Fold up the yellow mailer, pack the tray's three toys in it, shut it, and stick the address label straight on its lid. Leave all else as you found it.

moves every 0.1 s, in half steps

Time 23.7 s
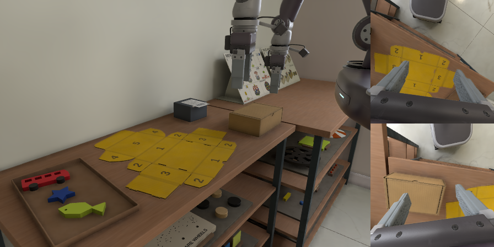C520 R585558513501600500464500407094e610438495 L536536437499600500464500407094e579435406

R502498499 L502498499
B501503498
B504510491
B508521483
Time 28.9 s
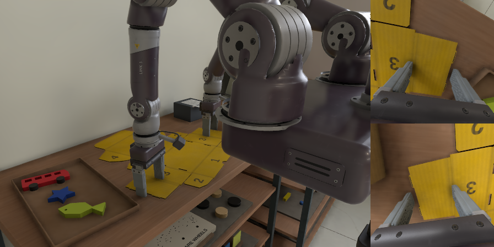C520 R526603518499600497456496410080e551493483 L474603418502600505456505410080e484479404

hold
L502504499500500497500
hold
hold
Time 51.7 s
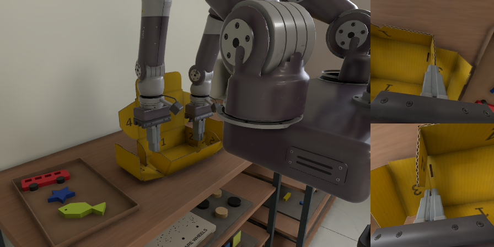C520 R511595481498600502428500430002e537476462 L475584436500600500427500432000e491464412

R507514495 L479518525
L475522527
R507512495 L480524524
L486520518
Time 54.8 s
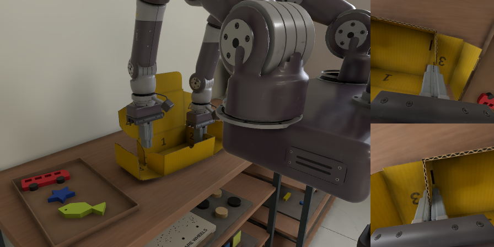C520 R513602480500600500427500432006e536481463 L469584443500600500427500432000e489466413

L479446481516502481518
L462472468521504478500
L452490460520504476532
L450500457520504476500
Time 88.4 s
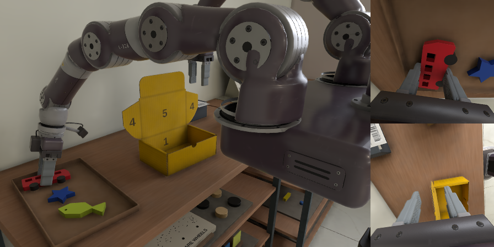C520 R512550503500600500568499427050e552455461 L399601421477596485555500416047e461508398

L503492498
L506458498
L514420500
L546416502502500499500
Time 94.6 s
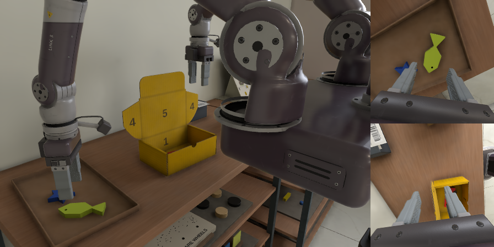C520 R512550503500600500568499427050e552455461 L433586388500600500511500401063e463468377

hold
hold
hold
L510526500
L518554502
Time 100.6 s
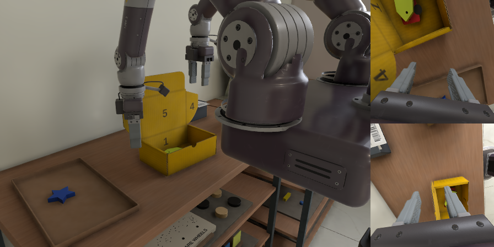C520 R513550503500600500568499427050e552455461 L461577431500600501516501401070e487462403

L419506425498518501500
L417512432498518501503
L411518438498520501500
L411520443498520501500
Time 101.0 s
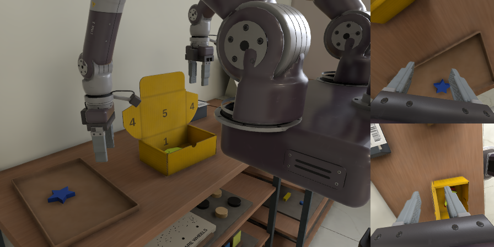C520 R512550503500600500568499427050e552455461 L442580418500600501502501400073e475465394

L409522445498518501500
L407524446498518501500
L407526446501518502500
L415522450501518502500
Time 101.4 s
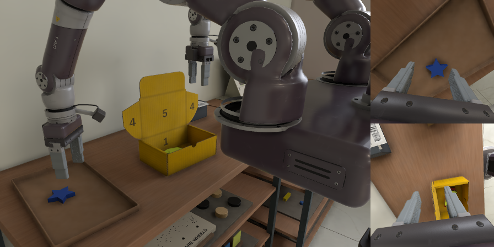C520 R512550503500600500568499427050e552455461 L425585408501600501490501400073e464474387

L447512467
hold
L500498497500502503500
L503498500
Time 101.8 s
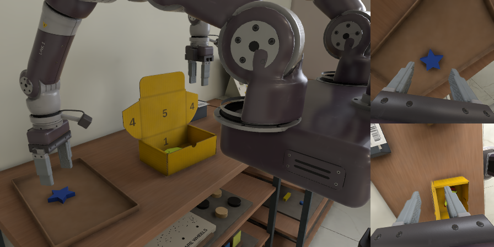C520 R512550503500600500568499427050e552455461 L418586403500600501485501401073e461477384

hold
L502502499500502500495
L508512497500514500500
L511524495500528500497
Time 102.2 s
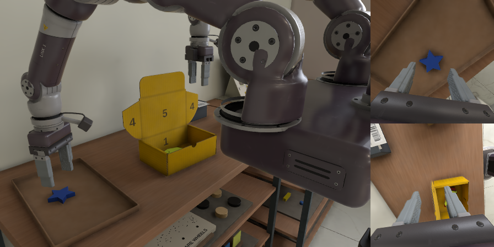C520 R512550503501600500568499427050e552455461 L419589403500600500478500402065e460478384

L514532492498536501500
L513536493498536501500
L512546496500526500500
L509552496500516500500
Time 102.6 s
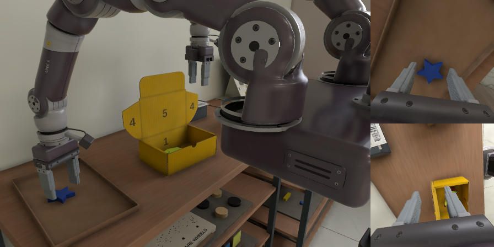C520 R512550503500600500568499427050e552455461 L421598402500600500457500410065e459484385

L507538495
L502516499
L502504499
hold
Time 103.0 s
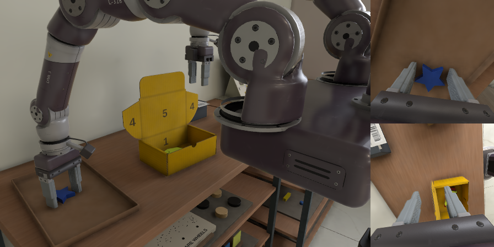C520 R512550503500600500568499427050e552455461 L421602402500600499455500411065e458488385

hold
L503496500500500500461
hold
L502498499
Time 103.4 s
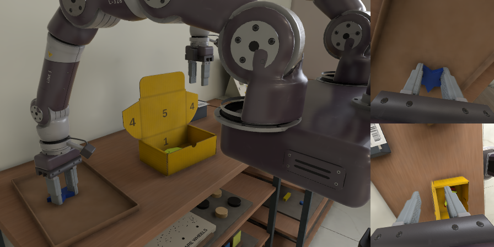C520 R512550503500600500568499427050e552455461 L421602402500600499455500411039e458488385

hold
hold
hold
L506456501
L512418506
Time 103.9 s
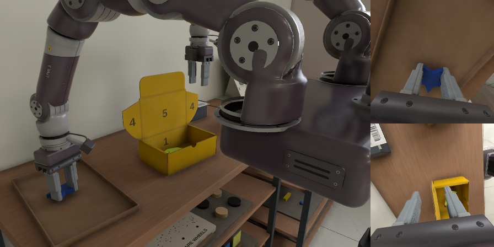C520 R512550503501600500568499427050e552455461 L422596402500600500455500411039e459486385

Re498504501 L536416519e527420510
L562436535
L577456546500502500500
L585468550
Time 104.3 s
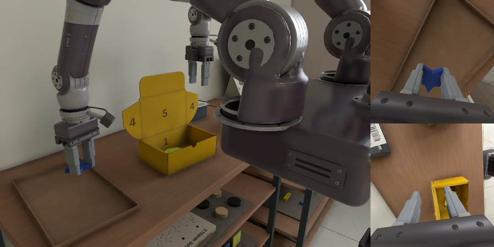C520 R512550503501600500568499427050e552455461 L435585410499600499455499411039e467471389

L588472550
L588472550
L587476553
L585482557502502499500
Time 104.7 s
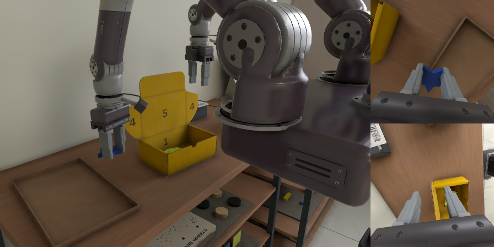C520 R512550503501600500568499427050e552455461 L452580421499600499455499411039e478463397

L583488564
L580494568
L576496569
L576498569
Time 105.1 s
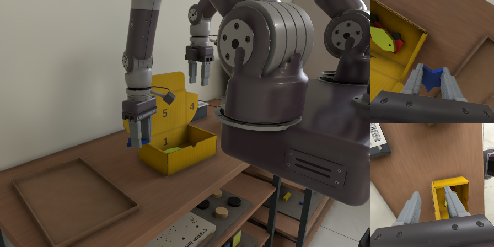C520 R512550503501600500568499427050e552455461 L469579436499600499454499411039e489462406

L577498570
L576496571
L576496571
L574500570
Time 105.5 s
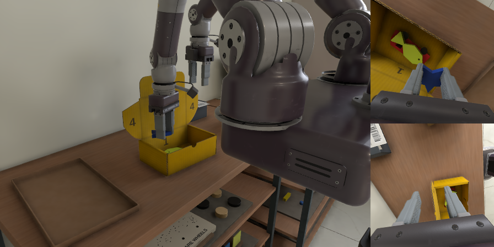C520 R513550503500600500568499427050e552455461 L484578451499600499454499411039e500464414

L571516565
L562536556
L539564534
L517582513
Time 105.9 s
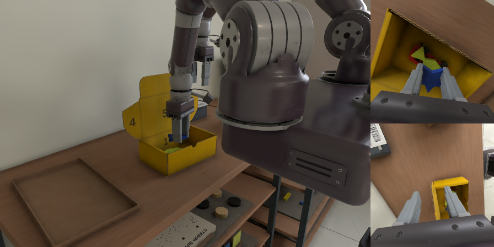C520 R513550503500600500568499427050e552455461 L495589461500600499454499411039e507474422

L503568500
L499538498503502500513
L500514500
hold
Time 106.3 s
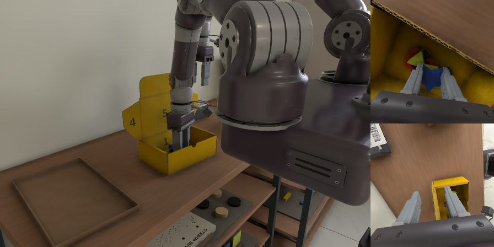C520 R513550503500600500568499427050e552455461 L495596462500600500453500412039e506481424

hold
hold
hold
L500498497
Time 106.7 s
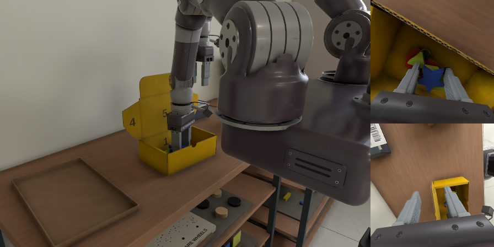C520 R513550503500600499568499427050e552455461 L495596462500600500453500412052e506482424

hold
hold
hold
L499452498
L495408496
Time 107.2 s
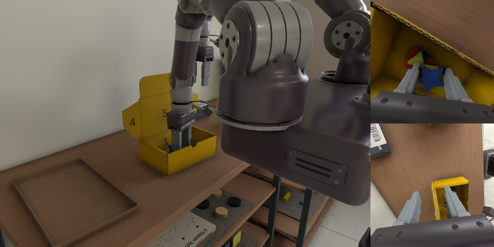C520 R513550503500600499568499427050e552455461 L495593462500600500453500412052e507479423

L483400483500506500500
L468418466499518498500
L453446455499538498500
L443470447498558501500
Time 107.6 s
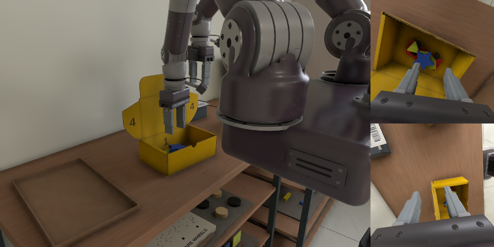C520 R513550503500600499568499427050e552455461 L488576456500600501441501419052e504464415

L442486443498568501500
L442488443499570498500
L442488443499570498500
L443484445498570501500
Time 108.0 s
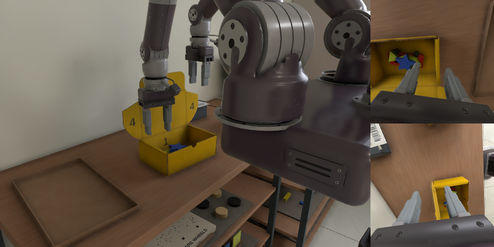C520 R513550503500600499568499427050e552455461 L476573444501600501409501458052e496460408

L446474448498570501500
L450460454500570500500
L460444465500570500500
L468432476500568503500
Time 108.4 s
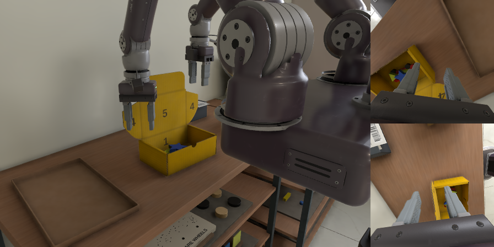C520 R512550503500600500568499427050e552455461 L467567435501600501400501502052e492454400

L471424484498570501500
L472426495498570501500
L468440520500570500500
L464460546499566498500
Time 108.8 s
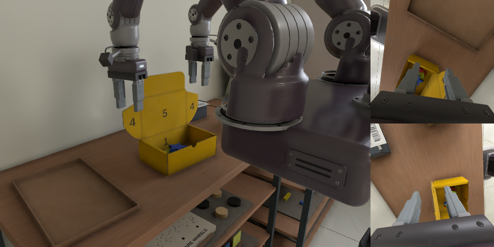C520 R513550503500600500568499427050e552455461 L459551434500600501417500556052e492448395

L460484571500546500500
L462500581500524500500
L477502553501510502500
L496500518501502502500
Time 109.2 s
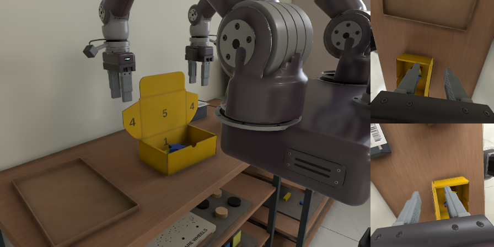C520 R512550503501600500568499427050e552455461 L451549448501600499433501574052e488456402

hold
hold
hold
hold
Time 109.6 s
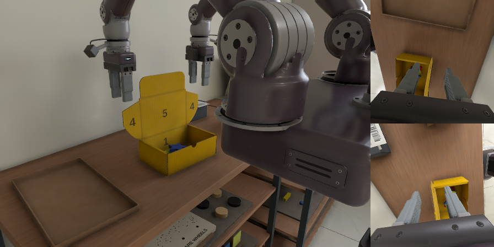C520 R513550503500600500568499427050e552455461 L452549448500600500433500574052e488456402

L498500501
hold
hold
hold
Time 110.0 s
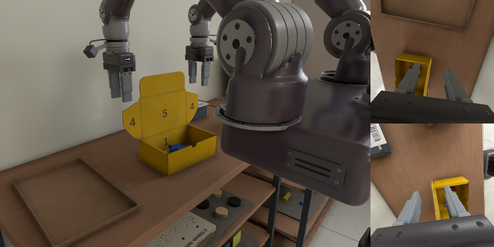C520 R512550503500600500568499427050e552455461 L451549449500600500432500574052e488456403

R496528491499500498490 L509530506499500498489
R488556484498502497464 L517558513496500498463
R489556488 L514558512496498498500
R494536495 L506538505
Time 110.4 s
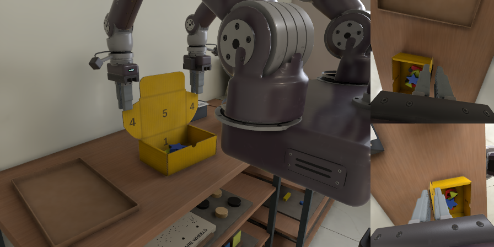C520 R511558501502600498568497426014e549461462 L453557451501600498432503574015e487462407

R501516494 L506516498
L505502497
hold
R502498499500500500486 L502498499502500499486
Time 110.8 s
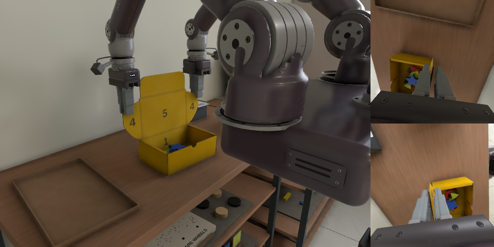C520 R511561501502600499568498426014e548462463 L454561451502600498432503573015e487463407

hold
hold
hold
R500498497500502500500 L500498497500498500500
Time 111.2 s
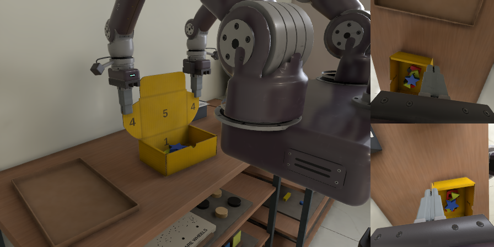C520 R510561501502600498568497426002e548462463 L454561451502600498432503573002e487463407

R504498492500514500500 L505498494498486501500
R509498489501528502500 L512498489500470503500
R511498485501536502500 L515498487500462503500
R512498482501538502500 L515498487500462503500
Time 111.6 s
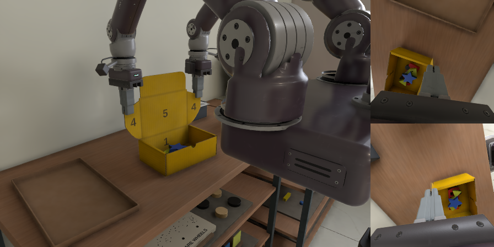C520 R512561499501600499554499416002e549460462 L456561450501600499420501560002e488461406

R510498483500538500500 L516498488498462501500
R507498483500538500500 L516500488498462501500
R507498483500538500500 L517500490498462501500
R507498483501538502500 L517498493498462501500
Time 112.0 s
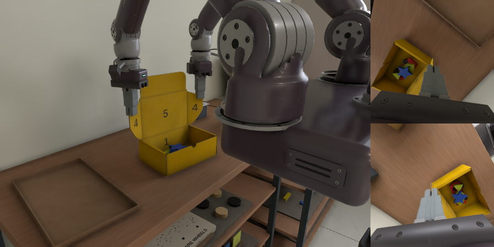C520 R513561495501600500528499404002e550458460 L459561448500600500406500535002e490459405

R504498482501538502500 L517498493500462500500
R504500482501538502500 L518498494501464502500
R503500483503536505500 L518500494504464502500
R502502482506536508500 L519502496508464504500
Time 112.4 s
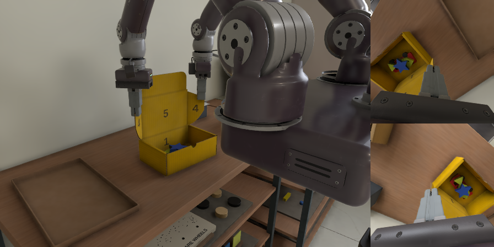C520 R514561492499600502501502400002e551456457 L462561447499600502400499508002e492457404

R500502483505536511500 L518504497511464505500
R500504483504536512500 L518504497512464503500
R498504484504534512500 L517504500511466502500
R498504484505536514500 L517504500513466501500
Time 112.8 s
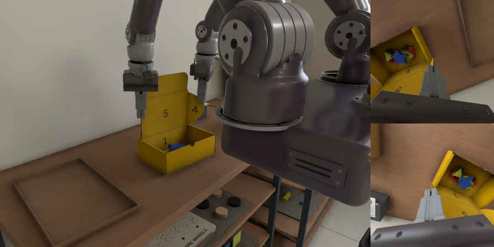C520 R514562489493599507475505403002e552453454 L466562447493599509402495482002e495454403

R497506482503536515500 L517506503514464500500
R496506483502534516500 L517506503514464500500
R494506485502534516500 L517506503516464498500
R492506486500536517500 L515506504515466497500
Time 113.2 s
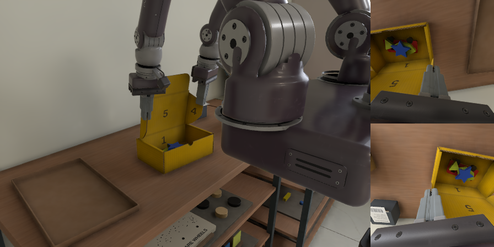C520 R513564486486598512453505412002e553452451 L468563448489598515409496459002e498453402

R492506486498536518500 L516508506517466496500
R492506486498534518500 L515508507518464494500
R491506487498534518500 L515508507517464493500
R492508489497534520500 L513510508517466493500
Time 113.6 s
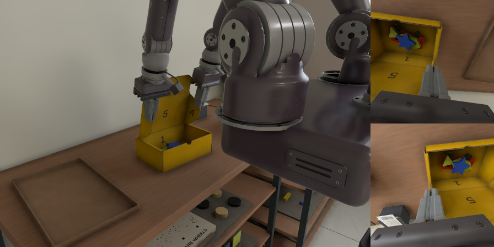C520 R511565483479596518433499426002e553452449 L471565449485596524422503438002e500453402

R493512490502528523500 L512514503523474498500
R496516491506522525500 L513522501528482502500
R499522488513516528500 L512528496530486508500
R502526489516512530500 L512532496529488513500
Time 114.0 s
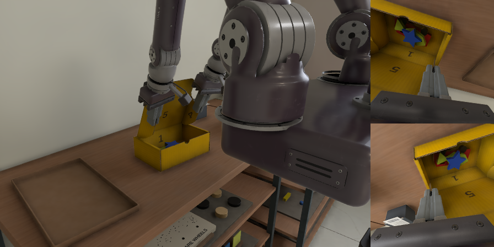C520 R509569481464589528422488438003e552455448 L473569451477588540432514429003e501455402

R503528493521508527500 L508534497527490517500
R502528499523508525500 L503534500527490520500
R500528500527510525500 L500534500525490524500
R500528500527510525500 L497534500520488525500
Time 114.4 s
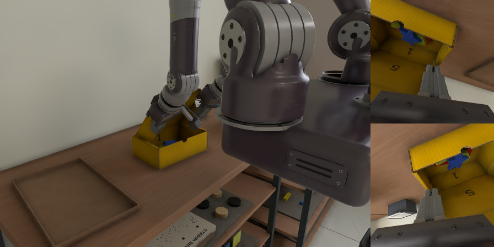C520 R509576481451575546421485441002e547465447 L474575451460573555433518428003e503465408

R500528500529508523500 L496534501521486527500e518576549
R500526500526508523500 L496532501520488525511
R501516502516506516500 L499520498515494514500
hold
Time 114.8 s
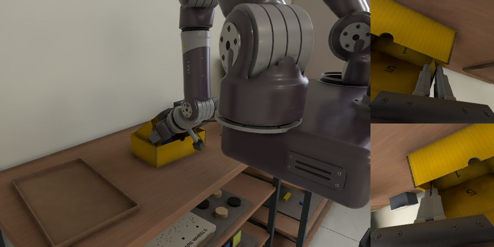C520 R508581481445558560420483443002e541479445 L474581452445558560436517425014e507479416

hold
L503496493
L515480477
L525466463
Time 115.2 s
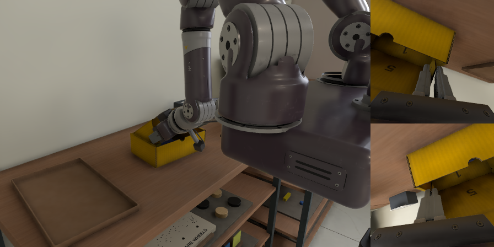C520 R508581481444557560420483442002e541479445 L475580450445558560436517425014e508478415

L521474470
L508490487
hold
hold
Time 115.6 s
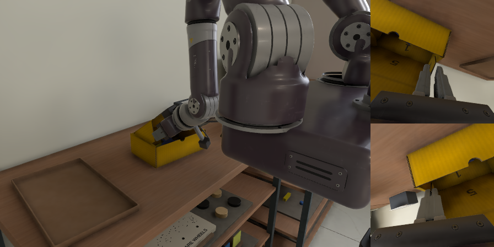C520 R508581481445558560420483443002e541479445 L477576446445557560436517425014e509475414

hold
hold
R502498496 L503498498
L503496498
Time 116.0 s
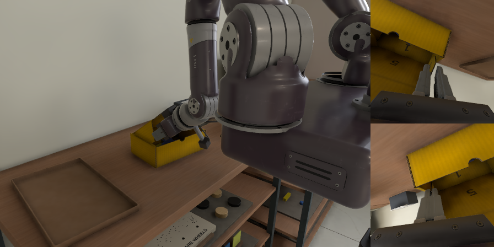C520 R508581481445557560420483443002e541479444 L477577446445558560436517425014e509475414

R502498496
L502498499
hold
R502498499
L498498494502506506503
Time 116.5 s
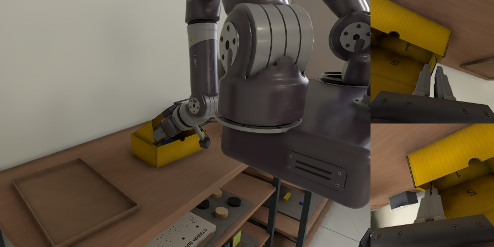C520 R509581481445558560420483443002e541479444 L478576446445558560436517425014e510475414

L493496490508516514500
L491494487511526519500
L491492484512530521500
L490492483512528521503
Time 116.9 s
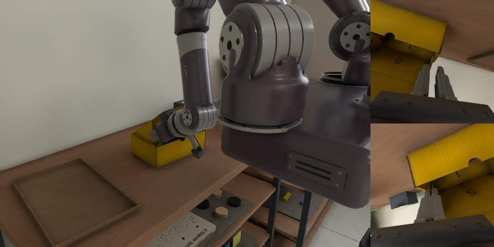C520 R509581481445558560420483443002e541479444 L476575444449547572423513437017e502481412

L491494484514528520500
L491494484514530520500
L493494483512530521500
L491490484512528521504
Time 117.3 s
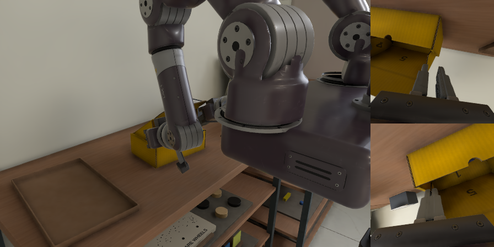C520 R509581481445558560420483443002e541479444 L473574440460533585410504456020e487490404

L491490484512528521500
L492490486512530521500
L492488486514530520500
L494488485514530520503
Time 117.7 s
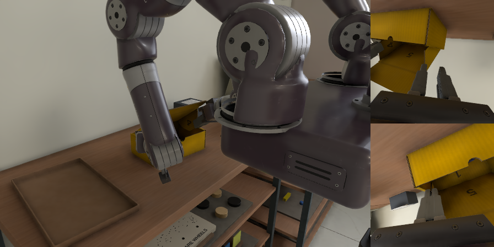C520 R509581481445558560420483443002e541479444 L471572437474520595403493475024e474495391

L495486486512528521500
L496484488512528521500
L497484490512530521500
L499484488512530521504
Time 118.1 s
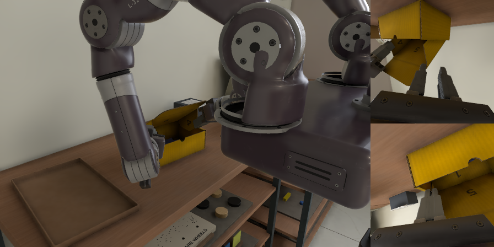C520 R509581481445558560420483443002e541479444 L470570434493508599402479495027e467497380

L499482488512528521500
L500482490512528521500
L501482492512530521500
L503480493512530521504
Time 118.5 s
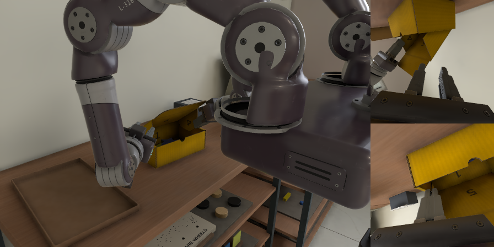C520 R509581481445558560420483443002e541479444 L470566432514500599408463513031e463498374

L504480495512528521500
L507480500511528522500
L509482506511528522500
L511484509512528521504
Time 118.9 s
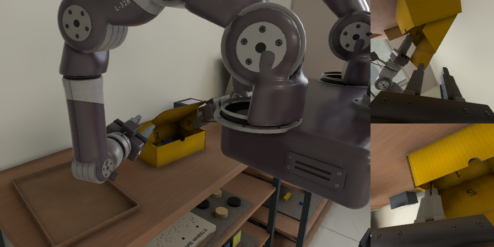C520 R509581481445558560420483443002e541479444 L470563432534497594419448528035e462498374

L511488512512528521500
L512490513512528521500
L512492516512528521500
L512494516512528521503
